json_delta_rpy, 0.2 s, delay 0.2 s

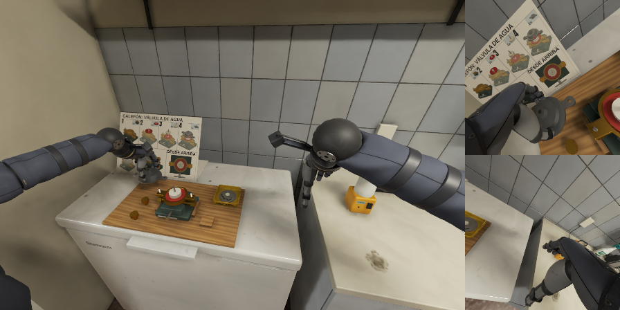R 561 5 222, 0 0 -100, 100 0 0, 96, tips 15 -12 123, 21 106 124, 4 106 125, -13 107 122, -28 104 102. L 540 575 117, 0 0 -100, -97 -24 0, 55, tips 15 -9 124, 24 -79 125, 7 -80 125, -10 -43 56, -22 -42 51. Base. Camera 133 37 555, 78 34 -52, 40 -92 0

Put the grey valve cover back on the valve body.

{"left": {"position": {"x": -8.2, "y": -40.8, "z": 12.1}, "rotation": {"roll": 0.0, "pitch": 0.1, "yaw": 0.3}, "grip": 0.42}}
